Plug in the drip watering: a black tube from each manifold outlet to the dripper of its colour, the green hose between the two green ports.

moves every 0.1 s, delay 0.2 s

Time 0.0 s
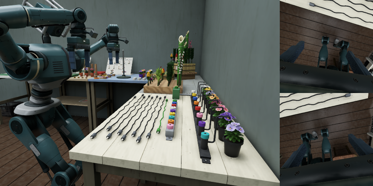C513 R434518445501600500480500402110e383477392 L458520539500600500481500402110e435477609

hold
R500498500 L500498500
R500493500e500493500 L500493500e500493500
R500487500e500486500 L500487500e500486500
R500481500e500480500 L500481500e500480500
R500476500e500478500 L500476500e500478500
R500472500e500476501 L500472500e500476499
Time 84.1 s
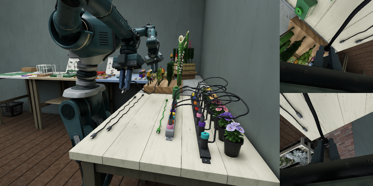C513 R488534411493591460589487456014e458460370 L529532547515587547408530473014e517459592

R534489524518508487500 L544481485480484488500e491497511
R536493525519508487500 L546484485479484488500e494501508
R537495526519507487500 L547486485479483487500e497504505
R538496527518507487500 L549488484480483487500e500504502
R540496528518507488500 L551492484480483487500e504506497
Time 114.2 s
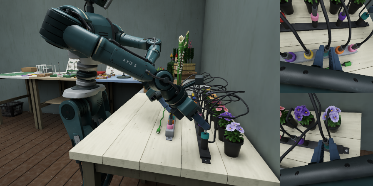C513 R556561380570570509512500401014e451487366 L538566433560570461445500416014e522492517

L500503501
hold
hold
R499507499500500502500 L500505501
R498511499 L500507501501499502500
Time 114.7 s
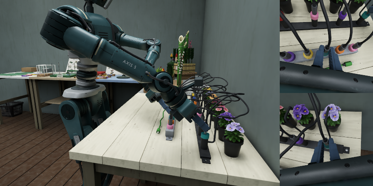C513 R556562380571570508512500401014e451488367 L538567433560569460445500416014e522493517

R497514499500500503500 L500510501
R496516498500500504500 L500513502502500503500
R496520498500500505500 L500515502503500503500
R495524498500500506500 L500516502e498503497
R494526498 L500519502503500504500
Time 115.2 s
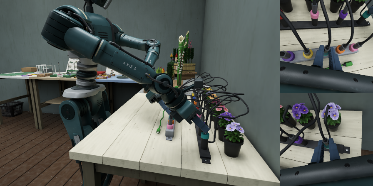C513 R556563380571570509512501401014e452489367 L538568433560570460445499416014e521494517

R494525497499500507500 L500520503
R494526497
L500520502504499504500
hold
hold
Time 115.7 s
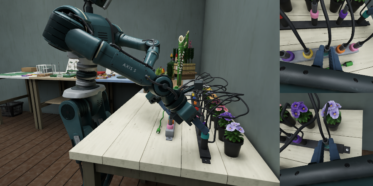C513 R556564380571570509512501401014e452490367 L538569433560569460445499416014e521494517

L500519503504500505500
L500520503
L500520503
L500520503
hold
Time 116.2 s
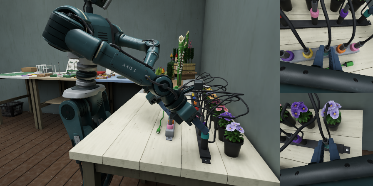C513 R556564380571570509512501401014e452490367 L538570433560570461445499416014e521495517

hold
R495521498500500506500 L500516502
R496517498500500505500 L500513502503500504500
R497512499500500504500 L500508501502500502500
R499506499500500502500 L500504500501500501500
R500501500500500501500 L500500500500500500500
R501498500500500500500 L500498499
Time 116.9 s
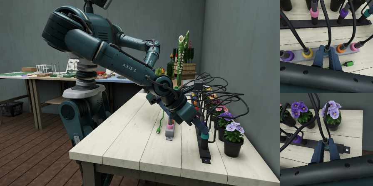C513 R556564380571570509512501401014e452490367 L538570433560570461445500416014e521495517

R501497500 L500497499
hold
L500497499499500499500
hold
hold
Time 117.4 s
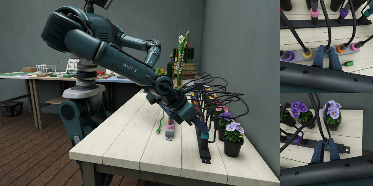C513 R556564380570571509512501401014e451489367 L538570433560570461446500416014e521494517

R499499500500500500500 L499499500500500500500
hold
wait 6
R499499500500500500510 L499499500500500500510
R499499500500500500509 L500500500500500500509
R499501500 L500501501
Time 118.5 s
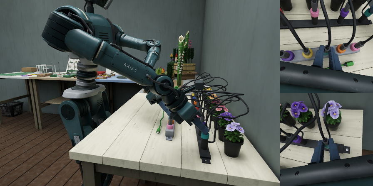C513 R556564380570571509512501401014e451489367 L538570432560571462446500416015e521494517

hold
L500501501
hold
hold
R493491500500500499500 L494491504499500499500
R483477498 L485478510
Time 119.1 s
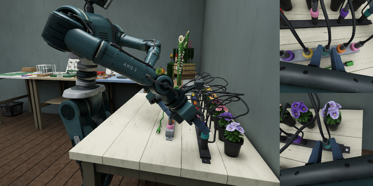C513 R556564380570571509512501401023e451489367 L538569433560571462446500416023e521494517

R473468499495496503500 L480468522504503501500e512474515
R468467503487488511500 L479467536511507504500e515462523
R469473510482484516500 L487475547518511507500e515458530
R471483517481482517500e497491499 L498488553523513509500e512462533
R475493522481482517500e509489501 L506499552525514510500e508469531
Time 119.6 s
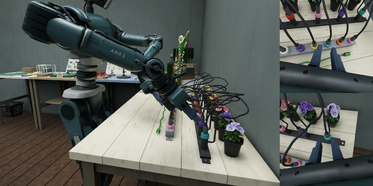C513 R546552380565576508520493402023e441483363 L530558441556574463442504419023e526484523

R479499524480482517500 L510503549525515511500e504473524
R482501525480482517500 L510505546525515511500e502481518
R482502525481482517500 L511505544526515511500e501487513
R483502524481483517500 L510506542525515510500e500492507
R483502523481483517500 L510505541525515510500
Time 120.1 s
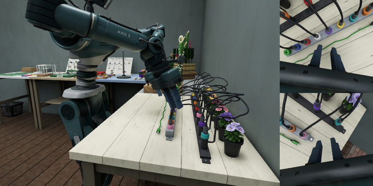C513 R533548391539592493555471421023e446477364 L532555468535593488421522443023e529469538

R483503523481483517500 L509505541525515510500
R484503524480483517500 L510505541525515510500
R485506524481483517500 L510505542525515510500
R487511524481483517500 L510505544525516510500e500504495
R490518523481483517500 L510506546525516510500
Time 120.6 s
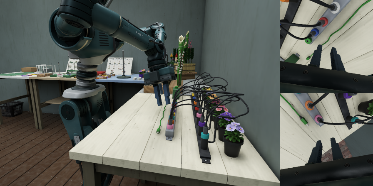C513 R524549404516593468584470455023e464473372 L537558490518595525405524478023e530467540

R494524522481483516500 L512508549525515510500e502516504
R498531522481483516500 L513514552523513509500e504529513
R502537522482483516500 L513522554520512508500e503528515
R504539520486487512500e528531547 L510528544514509505500e501529513
R503535517493494506500e516526534 L507530525506504502500e499530512
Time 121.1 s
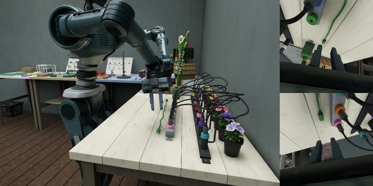C513 R519559416504579439599489492023e487478392 L543562516513578561401507512023e530474542

R502523512 L503523512
R500511506 L500512504
hold
hold
R501500499 L500500500
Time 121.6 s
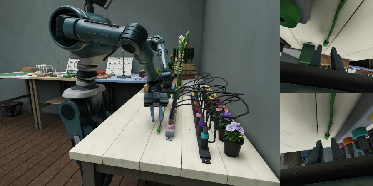C513 R520574424503570429600501504023e496490408 L546575529514571569402500521023e530486546

R501503495 L501503504
R501506491 L502507508500501500500e499509510
R500509488 L503510510e499512512
R500509488 L503511511e499509510
R500509488 L503510511e499507508
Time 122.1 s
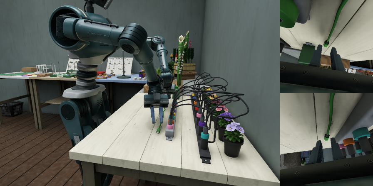C513 R521576422503571429600500504023e495490406 L546576531515571569402500521023e530487548

R501508489 L503508510
R500507492 L502507508
R500506494 L502506506e498507508
R500503496 L501503503
hold
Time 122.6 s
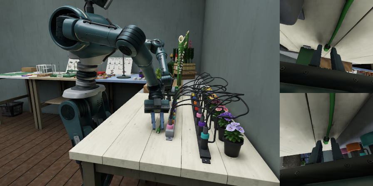C513 R521580416503571429600500504023e493492404 L547581536515571569402500521023e530491552

R500500500
R500500500500500500477 L500500500500501500477
hold
L500500500500500500500
hold
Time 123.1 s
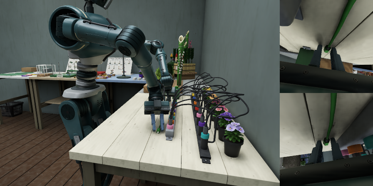C513 R521581415503571429600500504019e493493404 L548582537516571569402500522019e529493554

hold
hold
R501482502 L500482498499500500500
R502464505502502498500 L501463495498499499500
R503449507506506494500 L503447493494496497500
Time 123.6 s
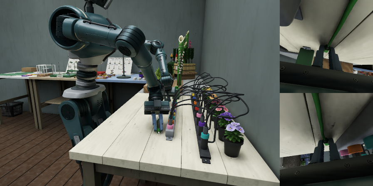C513 R521580415503571429600500504014e493493404 L547581537516571569402500522014e529493554

R504442507509510491500e490462478 L502440493489493496500e500460528
R505437507511513488500e493476487 L503435492485490494500e496456533
R504437509513514487500e482464476 L503436493483489493500e491460535
R505439513515516485500e481465479 L504438494481488493500
R508441520516517483500e483471484 L504440497480487492500
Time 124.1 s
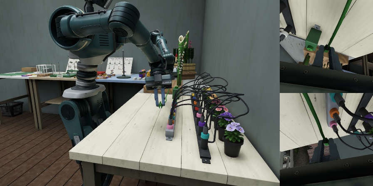C513 R523551419504579439598486488014e489477394 L549551533515581556401511510014e529474566

R510447529517518483500e490480493 L506446502479486492500
R513455536517519483500e497483501 L507455507478487492500
R515468543517519483500e506490510 L508467512478487492500
R517478549517518482500e511495514 L509477516478486492500
R518486553517518482500e515500518 L509486518478486491500
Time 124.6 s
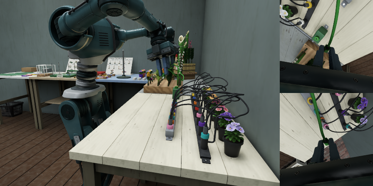C513 R528523433515592463581467451014e482463388 L552523534519595525405524480014e519461588

R518492554517519482500e516501520 L509491519478487491500
R517494555518519482500 L509494520478487491500
R517495556517518482500 L510495521478486491500
R518497558517518482500 L509496522478486492500
R519498560517518482500 L509498522478487492500
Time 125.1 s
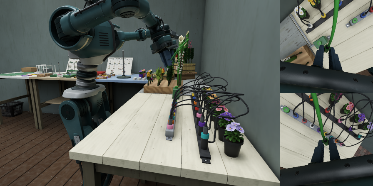C513 R537517461537592484546467418014e490462398 L556517544532594492419523447014e502466610

R519503561517518482500e520511544 L510503523479487491500
R519511561517518483500e518514547 L511508523479487491500
R519526552515516485500 L510521519481489493500
R517542540513513487500 L511533514484490494500
R513555523509509490500 L510543508489493495500
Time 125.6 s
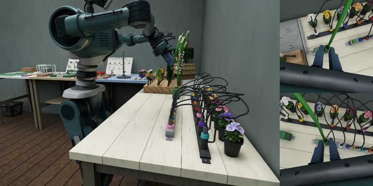C513 R546519494561579495508487401014e500468420 L561518556551579467437509422014e480476623

R510563509506506493500e501538517 L509548503492495497500
R508564501503503496500 L508549499
R506562498 L507548498
R504550497 L505538498
R503536497e497518507 L503528499
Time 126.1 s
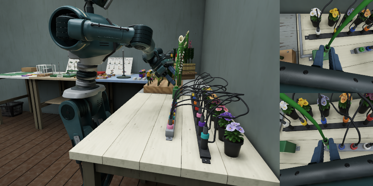C513 R552549503570571496494499400014e503487433 L566542558559571461445499416014e477478624

R501519498 L501515499
R500507499
hold
hold
R500500500
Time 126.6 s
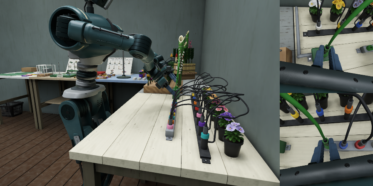C513 R554562502570571496495499400014e501496435 L567553558559571461445499416014e483480622

hold
R501502501 L500502500
R501504501 L498505501499500499500
R501506501501500500500 L498508501
R501508501 L499509501
R500508500 L500508500
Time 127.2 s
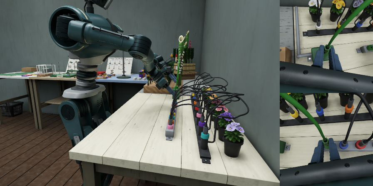C513 R554563502570571496495499400014e501496436 L567554558559570460445499416014e483480622

R499507500 L500507501500499501500
R499505499 L499506501
R500503500500500501500
hold
R500503500
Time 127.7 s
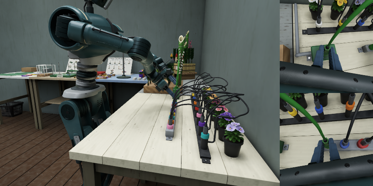C513 R554566502571571497495500400014e500498436 L566557558560570460446499416014e484481621

hold
R500504499 L500504501
R500506499 L499507502501500501500
R499509499499500502500 L499509502502500502500
R499512499499501503500 L499513503502499503500
R499515499500501504500 L499516504502499504500e507498498
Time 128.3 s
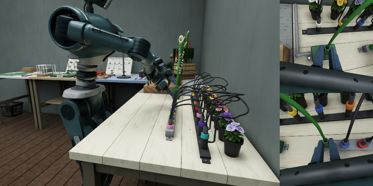C513 R554566502571571497495500400014e500499436 L566557558560570460445499416014e484481621

R499516498500500504500 L498517505502499504500
R498519498499500505500 L498520505503499505500
R498521498499500506500 L498523505503499506500
R498522498 L497523506
hold
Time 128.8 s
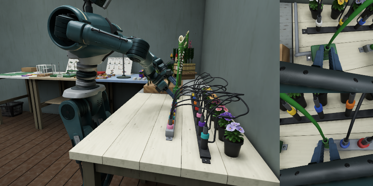C513 R554567502571571496494500400014e500500437 L566558558560570460446499416014e486480621

hold
hold
hold
R498521497500501507500
R498522497
hold
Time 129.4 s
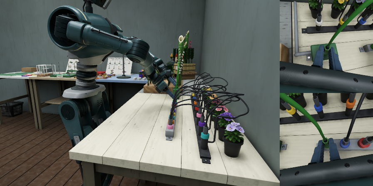C513 R554568502571571496495500400014e500500437 L566559558559570460446499416014e487481620

hold
R499515498499500505500 L498514504502499504500
R499510498500500503500e501499501 L499508503502499503500
R500504499500500502500 L500503501501500501500
R501499500500500500500 L500498500500500500500
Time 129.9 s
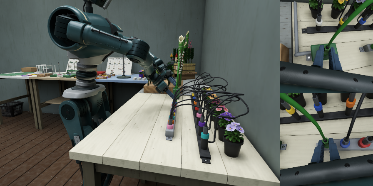C513 R554568502570571496494500400014e500501437 L566559558559570460446499416014e486481621

R501498500 L500497500500500499500
hold
hold
hold
R499499500 L499499500500500500500
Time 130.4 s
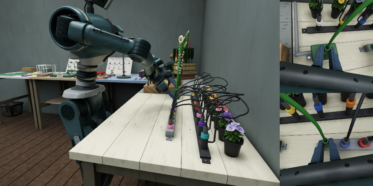C513 R554568502570571496494500400014e500499437 L566559558559570461446499416014e485481621

hold
R500499500500500500500
hold
R500500500500500500510 L500500500500500500510
R500500500500500500509 L500500500500500500509
hold
R499501500 L499501501
hold
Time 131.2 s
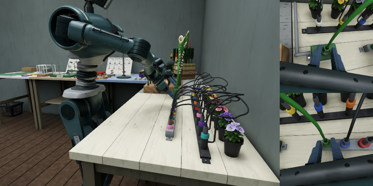C513 R554568502570571496494500400023e500499437 L566559558559570461446499416024e486481621

hold
R497495500 L498496501
R490481500 L493484505
R481466501500498502500 L487471510502500502500
R473454501500495507500e505471481 L480461513507500509500
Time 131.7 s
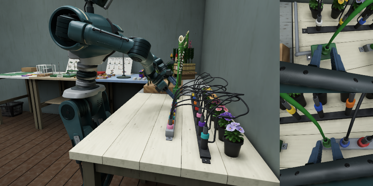C513 R553567502570571496494500400023e500499437 L566558559559570461446499416023e485481621

R469450497500493512500e504465477 L476456510511501516500
R468448493500491516500e501464473 L475454502513501520500
R468449489500491516500e498467472 L475455495513501520500
R468449485499493513500e496468474 L475454488511501516500e511496496
R468449484499495509540e494470477 L476454484508501511540e518492494
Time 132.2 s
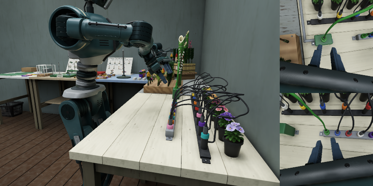C513 R538541501556583504506500400023e502484426 L555536563541587473446500416023e475478625

R468450484500498504540e493472481 L478456484505500506540
R471454486500500502540e493473484 L479459485502500502540
R476464489500500501533 L482467491500500500534
R483474494 L488477496
R492486497 L495488498
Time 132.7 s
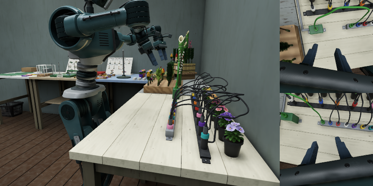C513 R521516492547588506512501401050e499469414 L543513555529594481445500417049e481474623

R498496499
hold
hold
hold
hold
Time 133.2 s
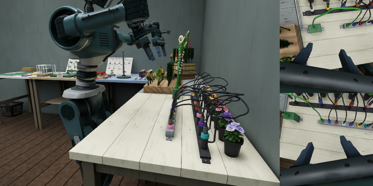C513 R518511491546588506512501401069e498465412 L540508554529594481445500416070e481474623

hold
hold
hold
hold
hold
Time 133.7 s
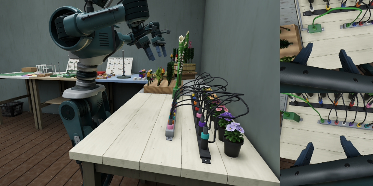C513 R518511491546588506512501401069e498465412 L541508554529594481445500416070e481474623

hold
hold
hold
hold
hold
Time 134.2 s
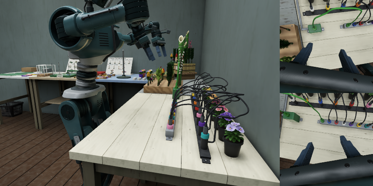C513 R518511491546588506512501401069e498465412 L541508554529594481445500416070e481474623

done
